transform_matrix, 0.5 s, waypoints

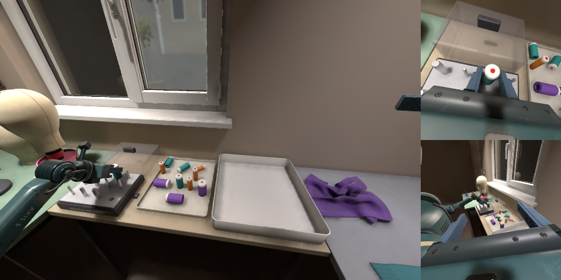R 235 -274 430, 58 81 -7, 81 -57 17, 110. L 612 345 89, 75 -18 -64, -24 -97 0, 35. Base. Camera 119 -9 492, 86 -9 -50, -10 -99 0
right matrix: -0.096 0.808 0.582 0.235 0.154 -0.565 0.810 -0.274 0.983 0.168 -0.070 0.430; gripper: 0.110
left matrix: 0.621 -0.239 0.746 0.612 -0.154 -0.971 -0.183 0.345 0.768 -0.001 -0.640 0.089; gripper: 0.035
base: 0.000 0.000 0.000

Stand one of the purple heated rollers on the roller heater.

left matrix: 0.675 -0.181 0.715 0.611 -0.078 -0.982 -0.174 0.345 0.733 0.062 -0.677 0.141
